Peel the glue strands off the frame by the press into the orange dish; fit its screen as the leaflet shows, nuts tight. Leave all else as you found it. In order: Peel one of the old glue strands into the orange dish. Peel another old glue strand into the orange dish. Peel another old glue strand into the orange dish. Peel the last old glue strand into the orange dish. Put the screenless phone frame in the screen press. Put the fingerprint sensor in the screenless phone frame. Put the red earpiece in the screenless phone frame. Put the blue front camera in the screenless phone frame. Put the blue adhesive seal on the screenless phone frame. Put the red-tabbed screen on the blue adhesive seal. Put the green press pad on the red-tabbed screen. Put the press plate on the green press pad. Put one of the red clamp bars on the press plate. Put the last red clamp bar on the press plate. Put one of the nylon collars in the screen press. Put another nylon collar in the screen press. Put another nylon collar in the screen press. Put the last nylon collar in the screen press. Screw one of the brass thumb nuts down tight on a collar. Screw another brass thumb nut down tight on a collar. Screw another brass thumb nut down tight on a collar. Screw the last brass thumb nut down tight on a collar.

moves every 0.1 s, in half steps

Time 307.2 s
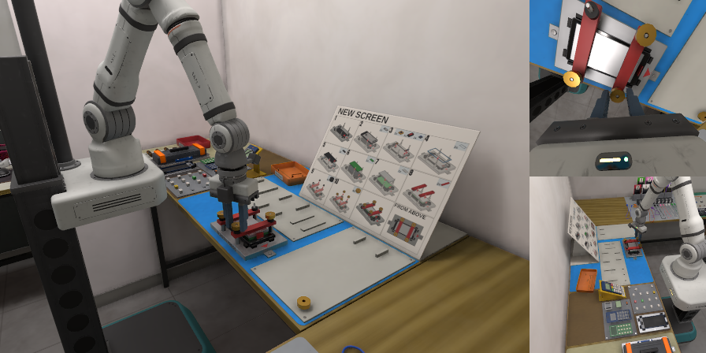C521 R480605437501600500591499459031e439467464

R500500500500378500500
R500500500498378500500
R500500500498378500500
R500500500500378500500
R498500500500378500500
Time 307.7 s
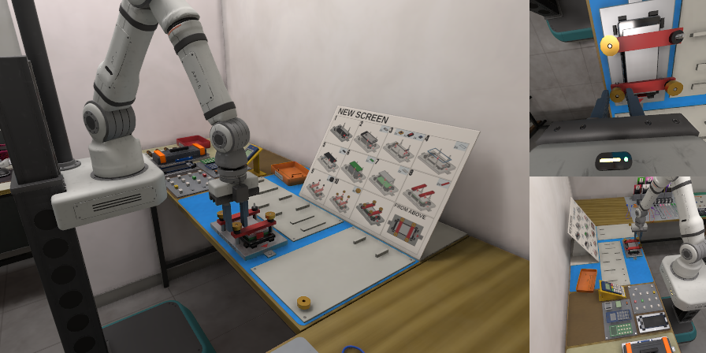C521 R480605437501600500581499559031e439467464

R500500500500378500500
R500498500498378500500
R500500500500378500500
R500500500500378500500
R500500500500378500500
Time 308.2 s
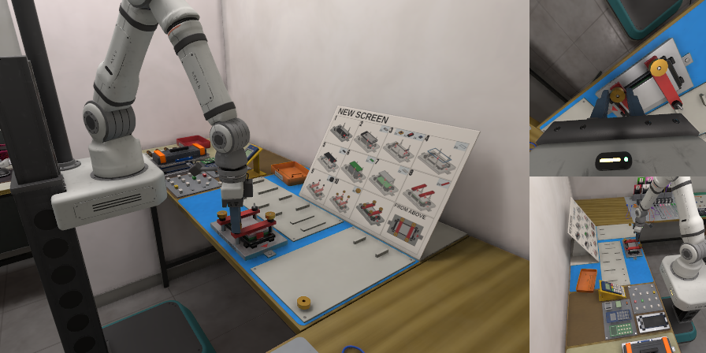C521 R480605437501600500490500599031e439467464

R500500500498378500500
R500500500498378500500
R500500500500378500500
R500498500500378500500
R500500500500378500500
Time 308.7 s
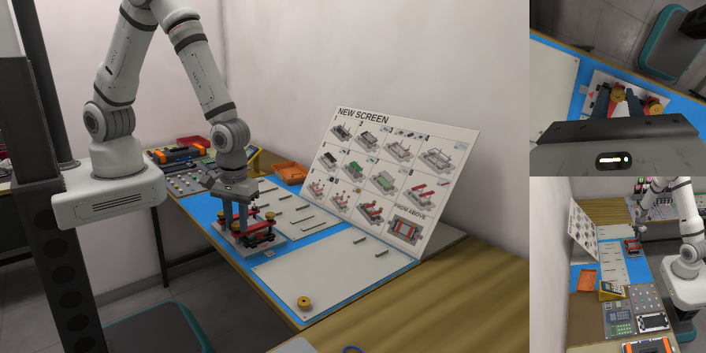C521 R480605437500600500409500541031e439467464

R500500500500378498500
R500500500500378500500
R500498500498378500500
R500498500498386500500
R500500500500426498500
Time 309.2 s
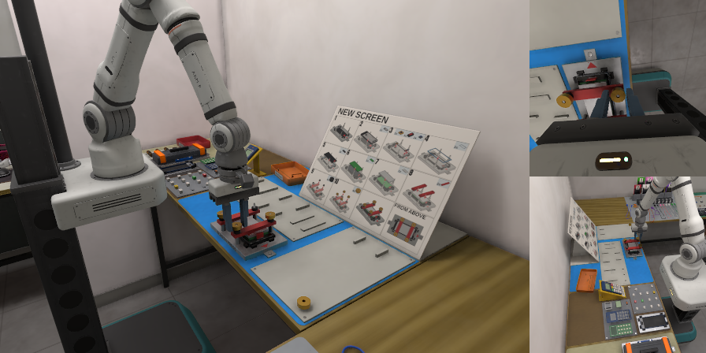C521 R480605437501600499418500443031e439467464

R500500500500468500500
R500500500500494500500
hold
hold
R500500500500546500487
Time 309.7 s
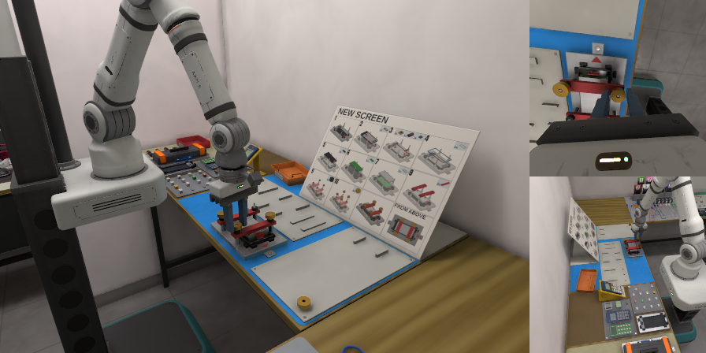C521 R480605437501600500427500432031e439467464

R500500500502594500500
R500500500502620500500
R500500498500622500500
R500500498500622500500
R500500498500622500500
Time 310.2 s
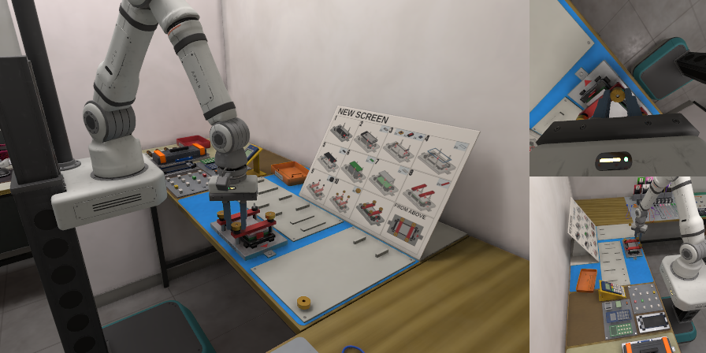C521 R480605437501600500401501517025e439467464

R500500498500622500490
R500500500500622500500
R500500500500622500500
R500500500502622500500
R500500500502622500500
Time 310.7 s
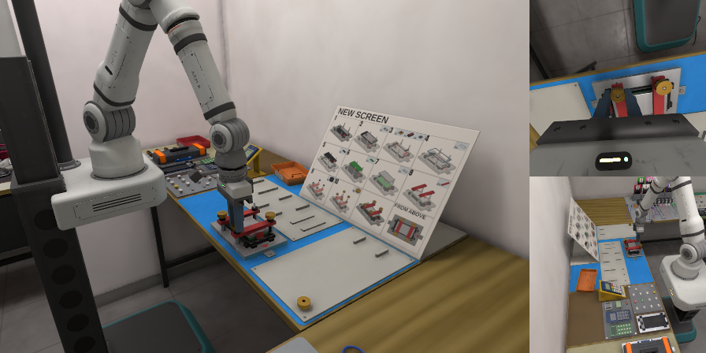C521 R480605437501600500465501594025e439467464

R500500500502622500500
R500500500502622500500
R500500500502622500500
R500500500502622500500
R500500500502622500500
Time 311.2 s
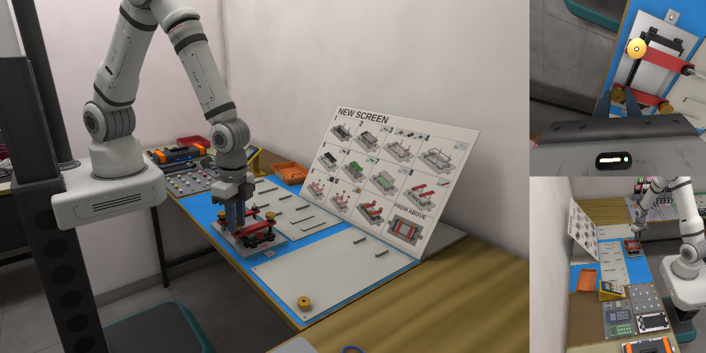C521 R480605437501600499563500577025e439467464

R500500500502622498500
R500500500500622498500
R500500500500622500500
R500500500500622500500
R500500500500622500500
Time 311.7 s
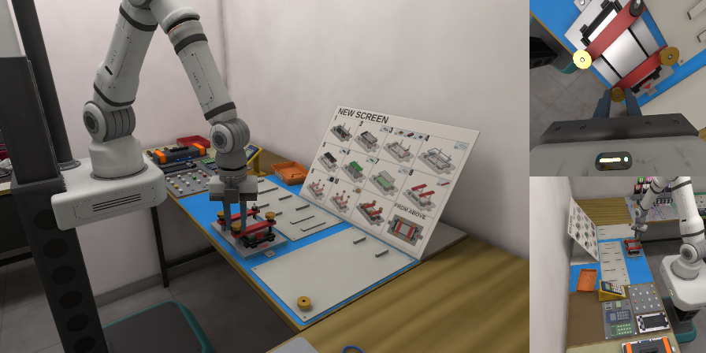C521 R480605437501600500599499484025e439467464

R500500500500622500500
R502500500500622500500
R502500500502622500500
R502500500502622500500
R502500500500622500500
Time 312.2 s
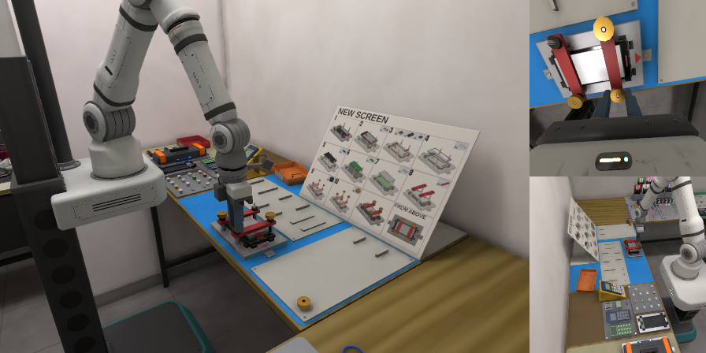C521 R480605437500600500535500406025e439467464

R502500500500622500500
R502500500500614498510
R502500500500576498506
R502500500500532500500
hold
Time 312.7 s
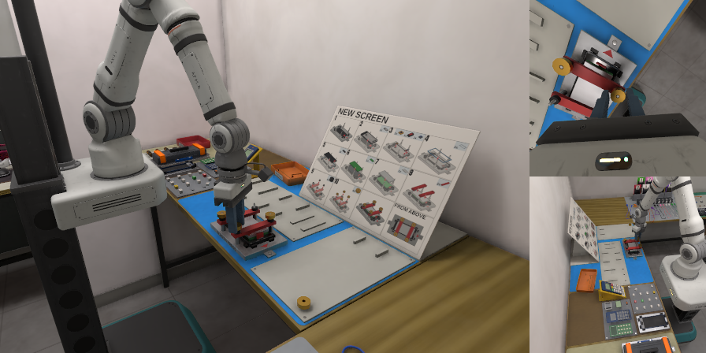C521 R480605437501600500461500408031e439467464

hold
R498500500
hold
hold
hold
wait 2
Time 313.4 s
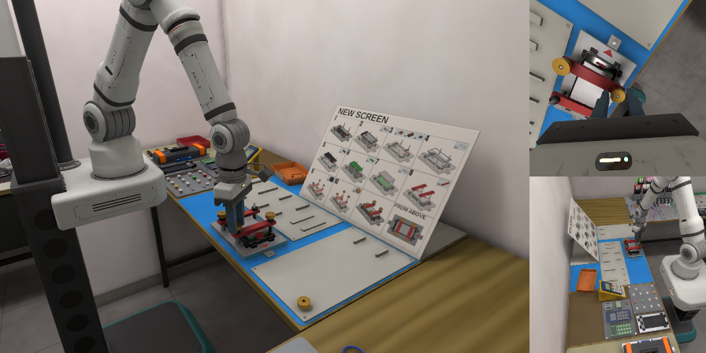C521 R480606437501600500462500408031e439467464

R500500500500454500500
R500500500500408500500
R500500500500380500500
R500500500500378500500
R500500500500378498500
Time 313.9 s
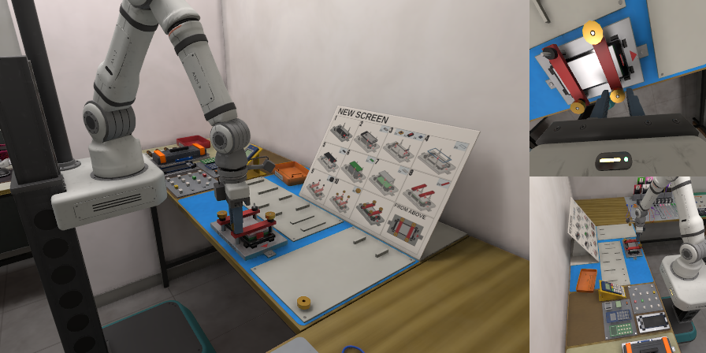C521 R480606437500600500541500409031e439468464

R500498500500378498500
R500498500500378500500
R500500500498378500500
R500500500498378500500
R500500500500378500500
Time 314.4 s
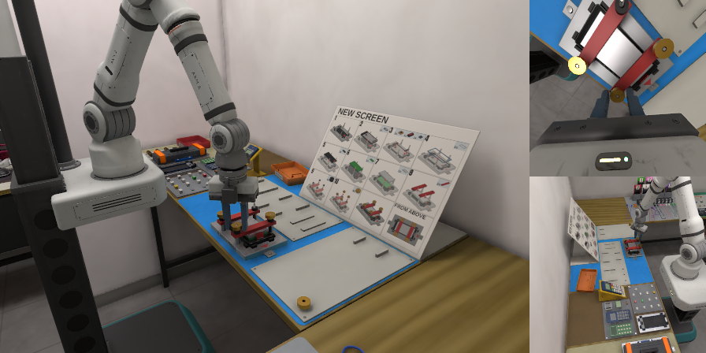C521 R480606437501600500599499490031e439467464

R500498500500378500500
R500500500500378500500
R500500500500378500500
R500500500500378500500
R500500500500378500500
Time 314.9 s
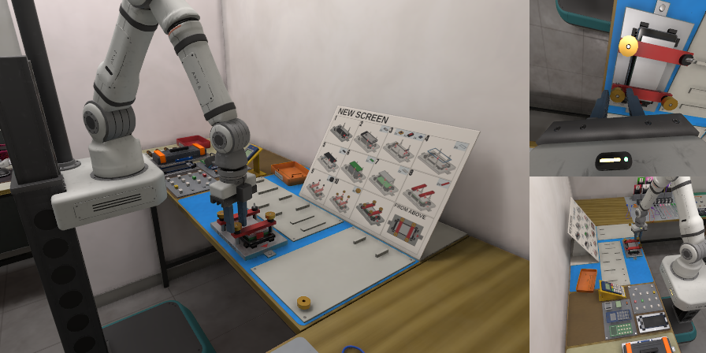C521 R480606437501600500559499581031e439467464

R500498500498378500500
R500498500498378500500
R500500500500378500500
R500500500500378500500
R500500500500378500500
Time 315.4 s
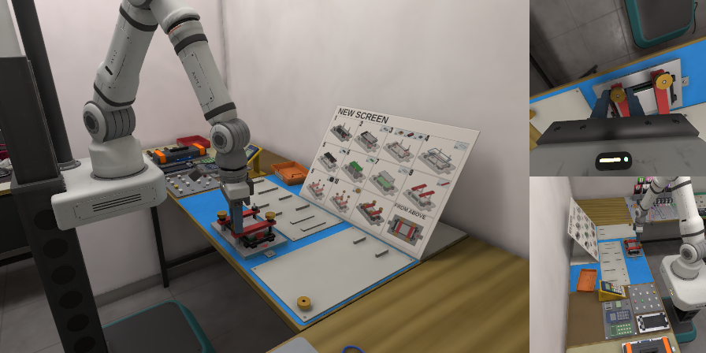C521 R480605437501600500459500591031e439467464

R500498500500378500500
R500500500500386500500
R500500500500426500500
R500500500500468500500
hold
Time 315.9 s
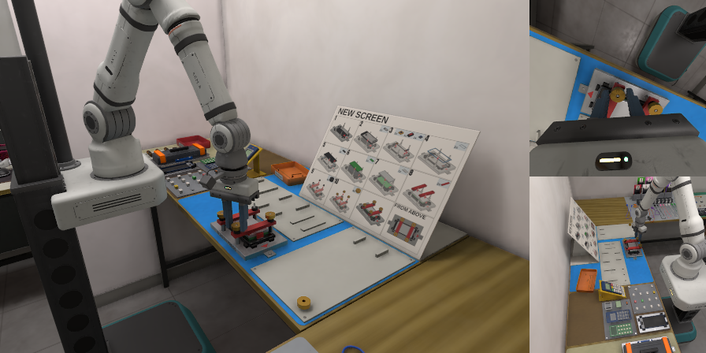C521 R480605437500600500412500548031e439467464

hold
hold
R500500500500524500487
R500500500500552500500
R500500500500584500500
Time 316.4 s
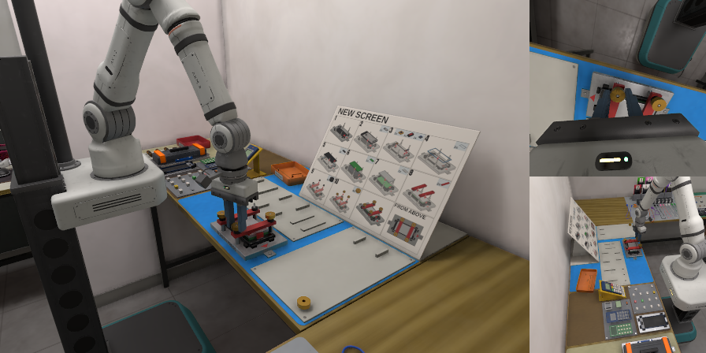C521 R480605437500600500425500566027e439467464

R500500500500606500500
R500500500500618500500
R500500500500622500500
R500500500500622500490
R500500500500622500500
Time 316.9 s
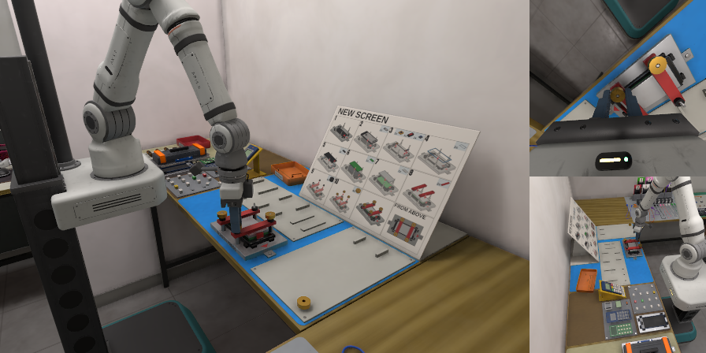C521 R480605437501600500517500599026e439467464

R500500500500622500500
R500500500500622500500
R500500500500622500500
R500500500502622500500
R500500500502622500500
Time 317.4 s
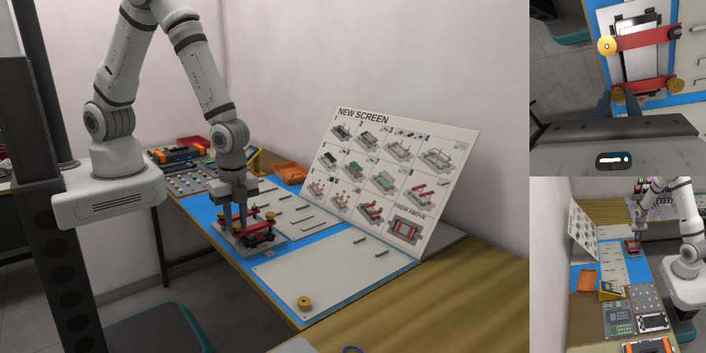C521 R480606437501600500594499535026e439467464

R500500500502622500500
R500500500500622500500
R500500500500618500500
R500500500500468500500
hold
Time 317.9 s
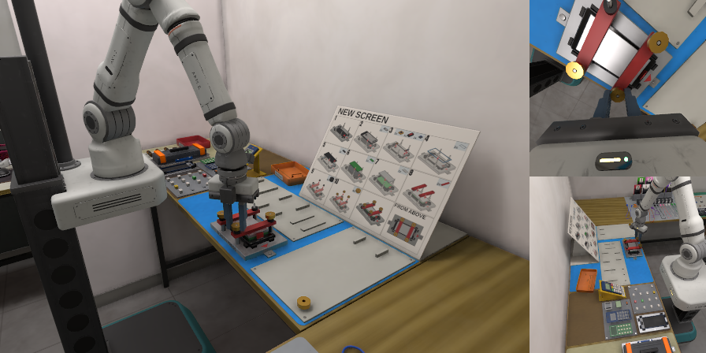C521 R480606437501600500598499481024e439467464

hold
hold
hold
R500500500500512500500
R500500500500526500500
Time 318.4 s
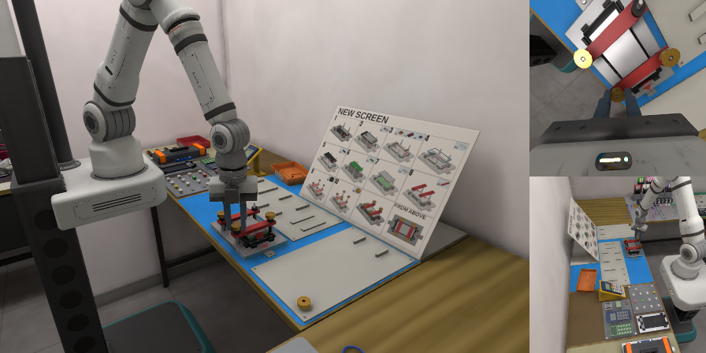C521 R480606437501600500600499494024e439467464

R500500500500532500500
R500500500500532500500
R500500500500520500500
R500500500500510500500
hold
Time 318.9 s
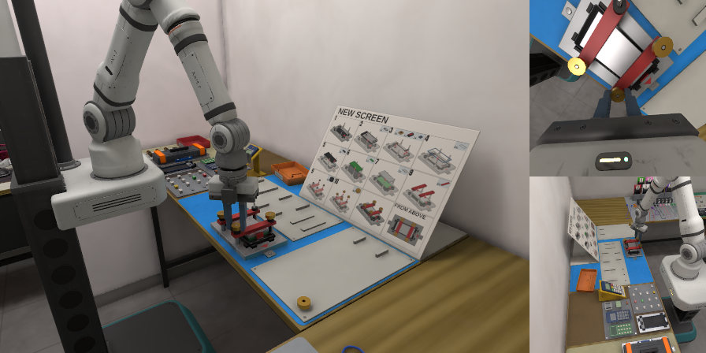C521 R480606437501600500597499476024e439467464

hold
R500500500500516500500
R500500500500532500500
R500500500500540500500
R500500500500540500500
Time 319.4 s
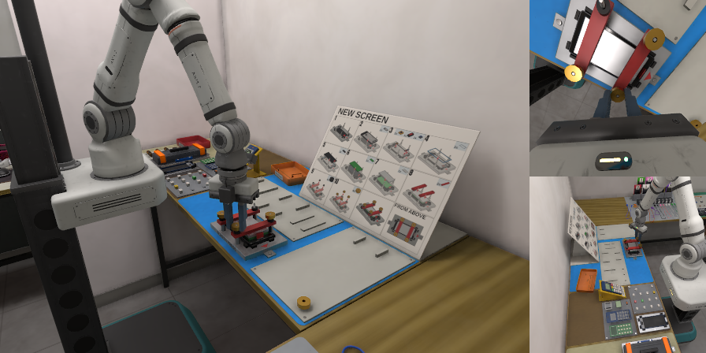C521 R480606437500600500591499458024e439467464

R500500500500526500500
hold
R500500500500504500500
hold
hold
R500500500500526500500
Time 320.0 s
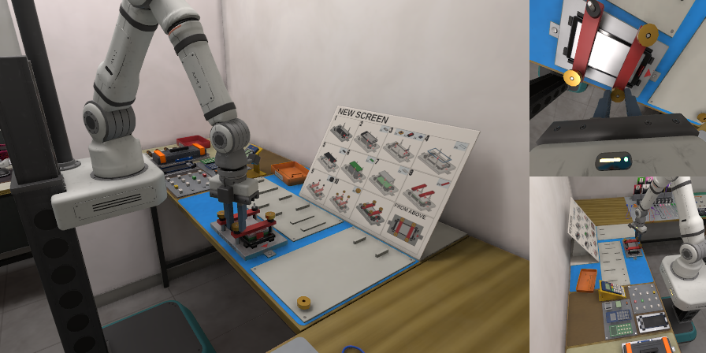C521 R480606437500600500587499451024e439467464

R500500500500546500500
R500500500500540500500
hold
hold
hold
R500500500500504500512
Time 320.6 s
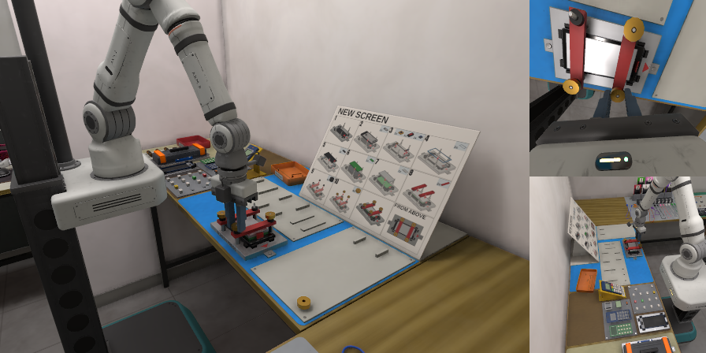C521 R480606437500600500576500435024e439467464

hold
hold
hold
hold
hold
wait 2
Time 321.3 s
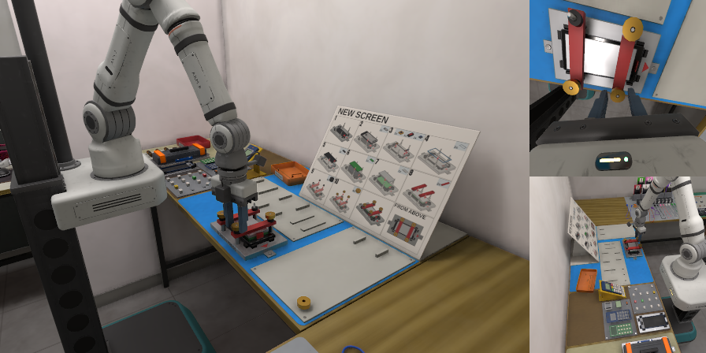C521 R480606437500600500575500433036e439467464

R503480496
R508464489500498498503
R520464471500486498500
R530482453500474500500
R543498435500464502500
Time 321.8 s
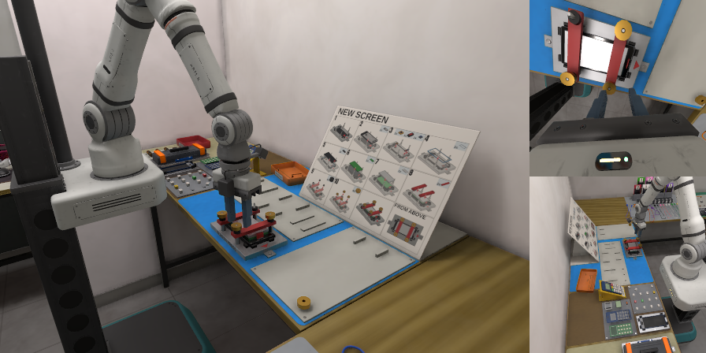C521 R483600432501600500580499440039e437466463

R549508428500462500500
R552512422500460500500
R552514420500460500500
R554514421500460500500
R554514423498460498500
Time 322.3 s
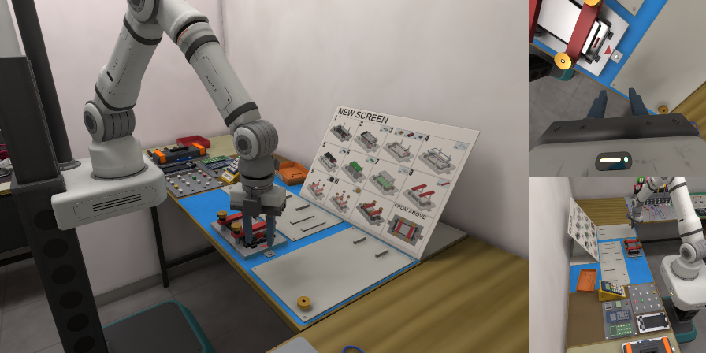C521 R496602413500600501595500470039e445477453

R552512422498460498500
R552512422498460500500
R552512422500460500500
R551514424500460500500
R548514430498460500500
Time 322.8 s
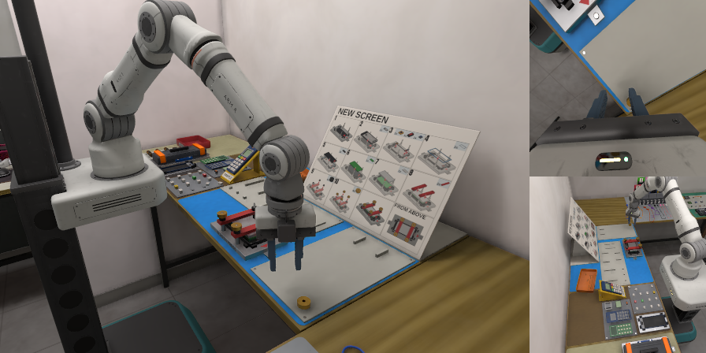C521 R509606394500600501600500505039e452492443

R540514441498462500500
R531518457498474498500
R520520469
R511514484
R503506494500500500500
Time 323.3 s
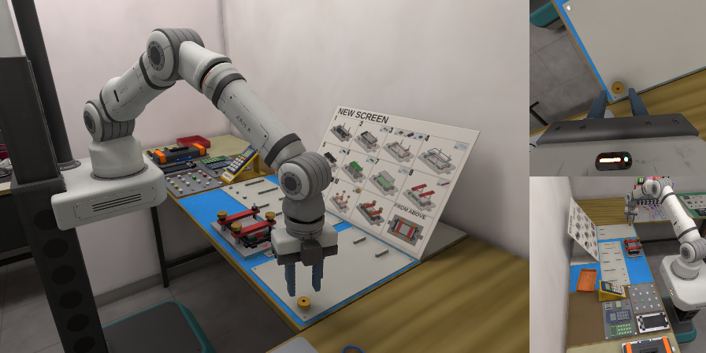C521 R516610383501600500597499523039e455504437

hold
hold
hold
R500516500
R500532500
R500542500
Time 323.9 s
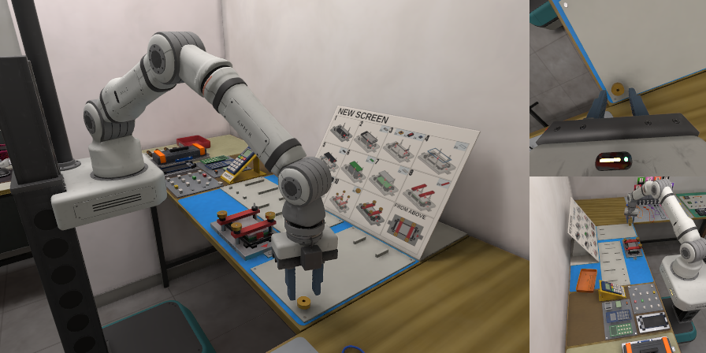C521 R515613383501600500597499523039e456506436

R500536500
R500522500
hold
hold
hold
R500498500500500500479
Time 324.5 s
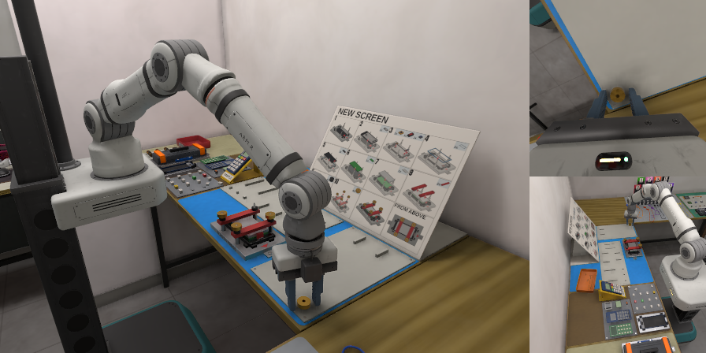C521 R516618383501600500597499523039e457509435

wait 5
R500500500500500500493
R500500500500500500504
hold
hold
hold
hold
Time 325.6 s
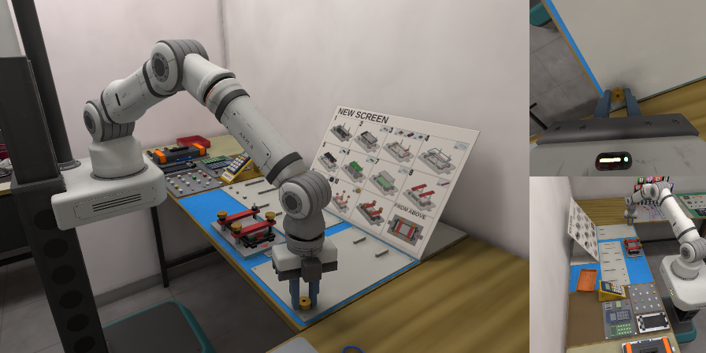C521 R516618383501600500597499523025e457509435

R499480504
R495462513500498500500
R488450542500488500500
R478456573500478502500
R471466596500472502500
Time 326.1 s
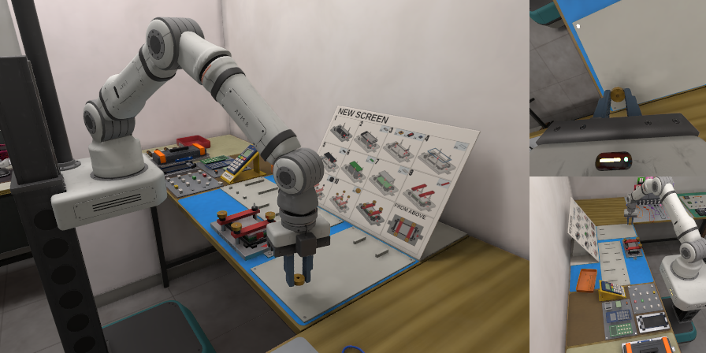C521 R513609393500600500595500533025e455498441

R468474604500470500500
R467478608500468500500
R467478608502468500500
R467478608502468502500
R467478608502468500500
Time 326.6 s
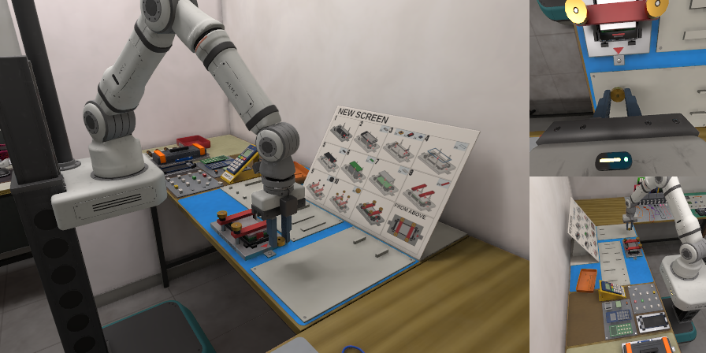C521 R505604420500600500582500557025e450481455

R467478608500468500500
R467478608500468500500
R467478606500468500500
R467478606502468500500
R467478606502468502500
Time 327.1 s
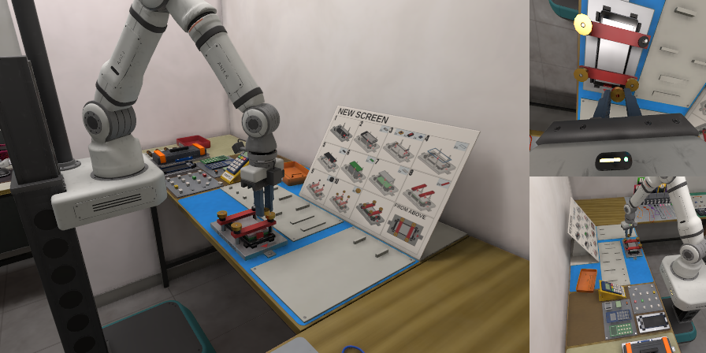C521 R497598446501600500563500578025e444468470

R467480606502468502500
R471490598500470500500
R473502586500472500500
R483518558502482500500
R492528529
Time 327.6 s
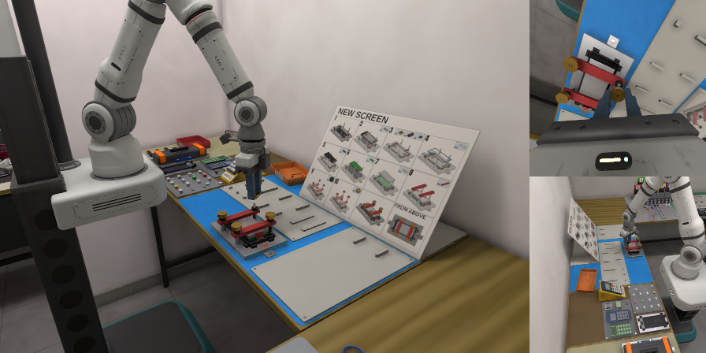C521 R491599467500600500545500589025e440463482

R498524508
R500510502
hold
hold
hold
R500502500
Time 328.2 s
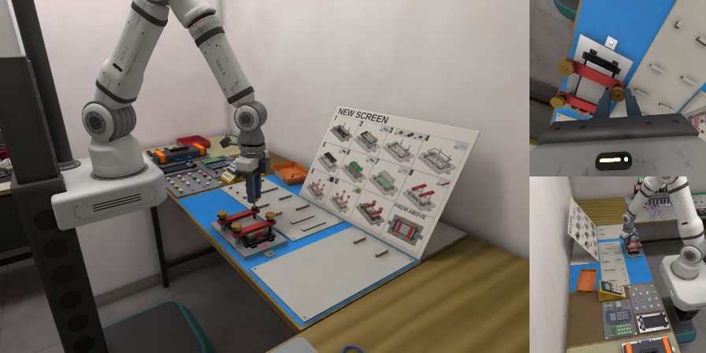C521 R491601467500600500545500589025e442464482

R498504500
R498508500
R500510500
R500510500
R500508500
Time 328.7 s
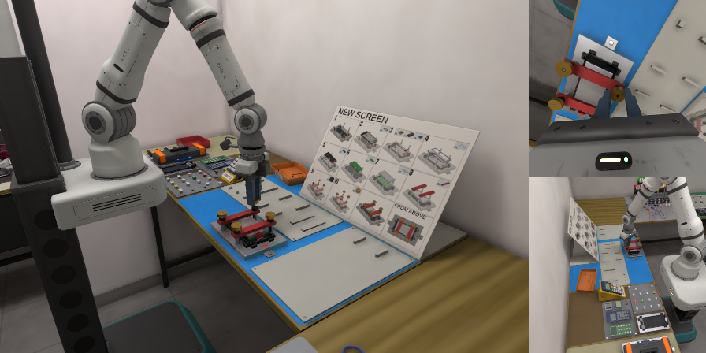C521 R491603467500600500545500589025e444465481

R500508498
R500510500
R500508500
R500500500
hold
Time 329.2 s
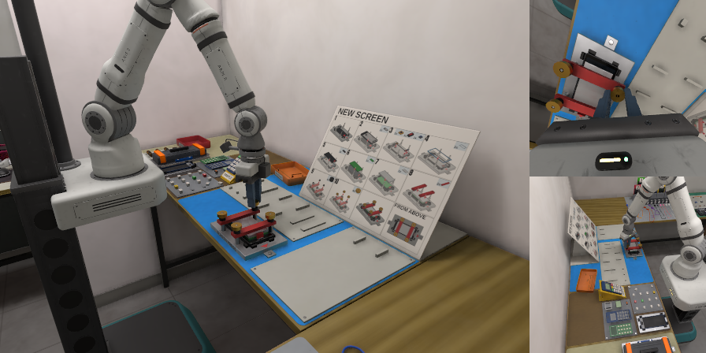C521 R491604467500600500545500589025e445466481

hold
hold
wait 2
R500500500498538500500
R500500500498576500500
R500500500500606500500
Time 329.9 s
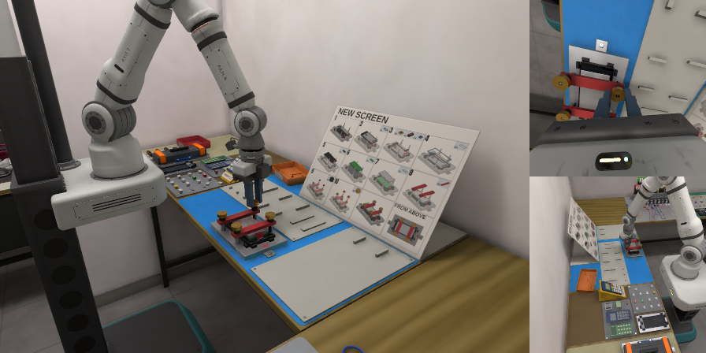C521 R491604467500600500571500570024e445466481

R500500500500616500500
R500500500500620500500
R500500500500622500500
R500500500500622500500
R500500500500622500500
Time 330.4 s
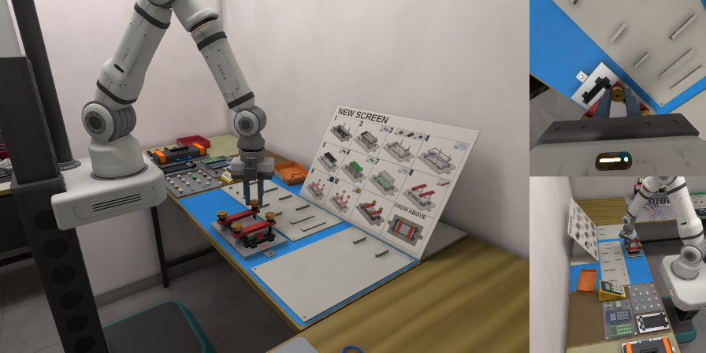C521 R491604467500600500597500474024e445466481

R500500500500622500500
R502500500500622500500
R502500500500622500500
R502500500500620500500
R502500500500614500500
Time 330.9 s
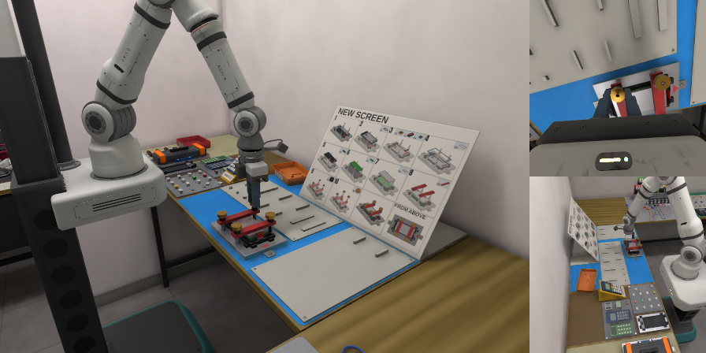C521 R490604467500600500527500404024e445466481

R502500500500600500510
R502500500500564500507
hold
hold
hold
hold
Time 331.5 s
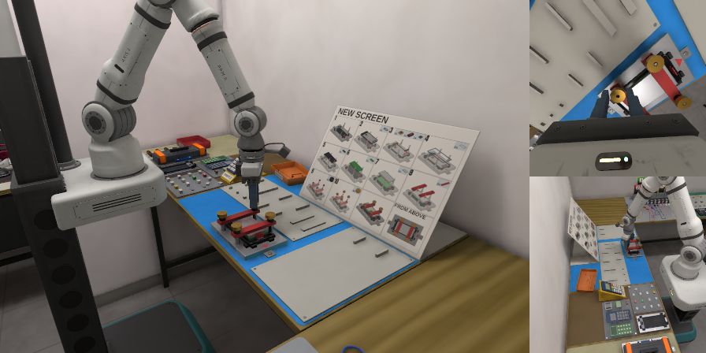C521 R491604467500600500490500400031e445466481

R500500500500454500500
R500500500500408500500
R500500500500380500500
R500500500500378500500
R500500500500378500500
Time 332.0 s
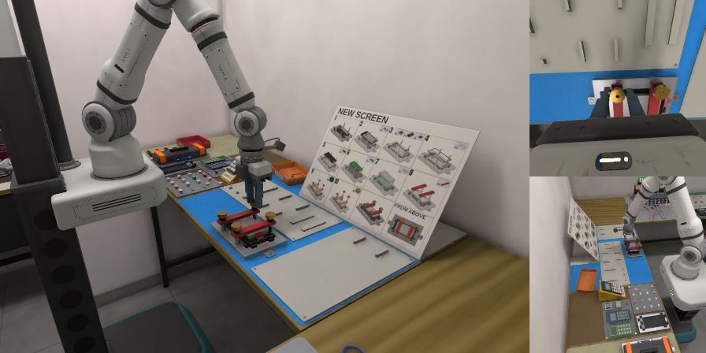C521 R491604467501600500566499424031e445466481

R500500500500378500500
R498500500500378500500
R498500500500378500500
R500498500500378500500
R500498500500378500500
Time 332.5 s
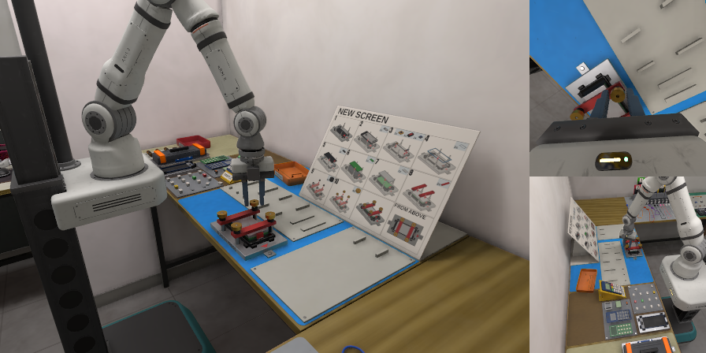C521 R491604467501600500598499519031e445466481

R500500500500378500500
R500500500500378500500
R500500500500378500500
R500500500500378500500
R500500500500378500500
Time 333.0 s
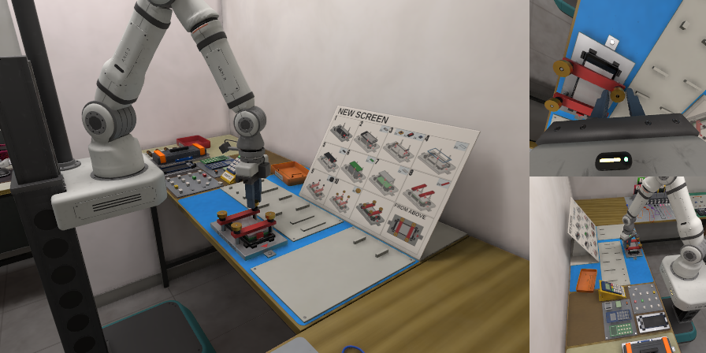C521 R491604467501600500533500594031e445466481

R500500498500378500500
R500500498498378500500
R500500500498378500500
R500500502500378500500
R500498500500378500500
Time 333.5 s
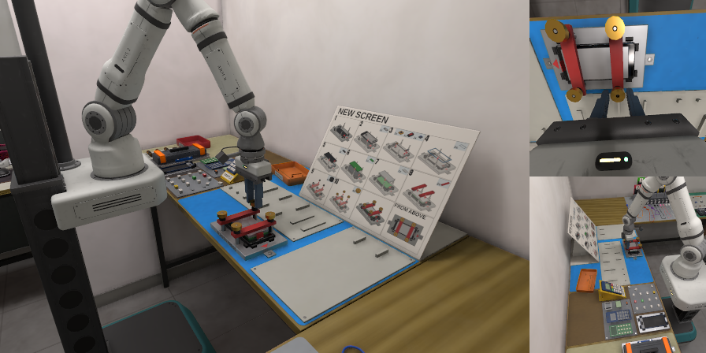C521 R491604467501600500435500576031e445466481

R500500500500378500500
R500500500500378500500
R500500500500378500500
R500498500500378500500
R498498500500378500500
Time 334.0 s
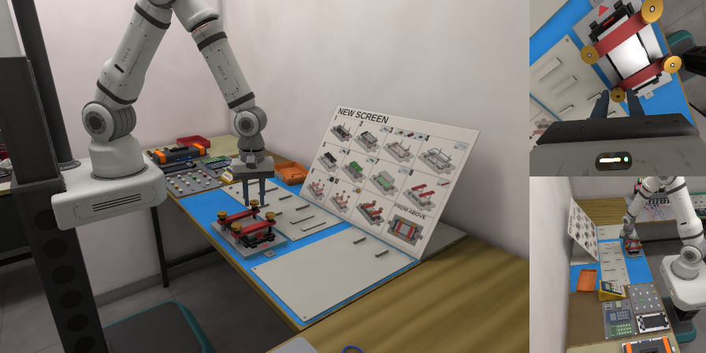C521 R491604467500600500402500481031e445466481

R500500500500378500500
R500500500500378500500
R500500500500386500500
R500500500500424500500
hold
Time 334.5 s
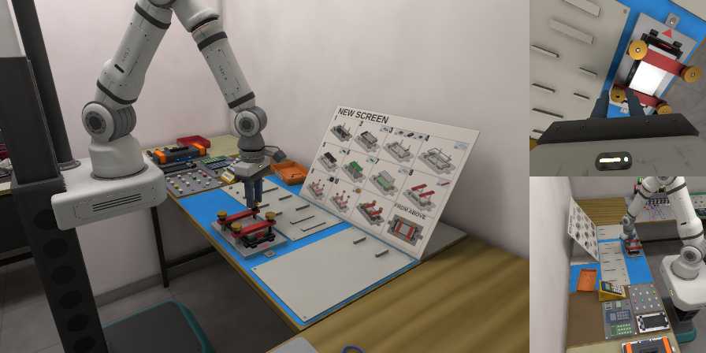C521 R491604467500600500450500413031e445466481

hold
hold
R500500500500546498486
R500500500500592498500
R500500500500620500500
